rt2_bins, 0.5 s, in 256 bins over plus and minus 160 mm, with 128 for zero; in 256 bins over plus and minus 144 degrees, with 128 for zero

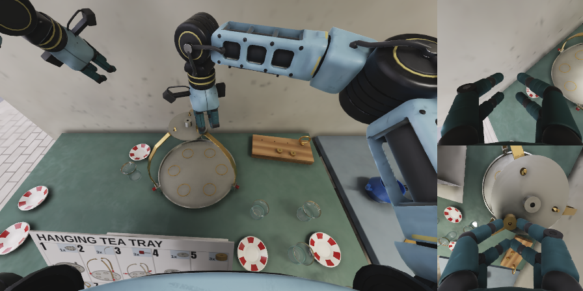R 464 37 300, 0 0 -100, 97 26 0, 17, tips 18 -16 130, 19 16 130, -19 5 126, -19 -5 126. L 579 327 409, 64 0 -77, -54 -71 -45, 21, tips 19 18 131, 19 -18 131, -19 -18 131, -19 18 131. Base. Head 0 52. Camera 129 2 635, 61 0 -79, 0 -100 0

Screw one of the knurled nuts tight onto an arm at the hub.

0 114 135 128 128 128 73 251 129 126 130 128 132 132 128 131 131 128 124 131 128 128 128 128 128 128 208 128 128 128 128 128 128 128 128 128 128 128 128 128 128 128 128 128
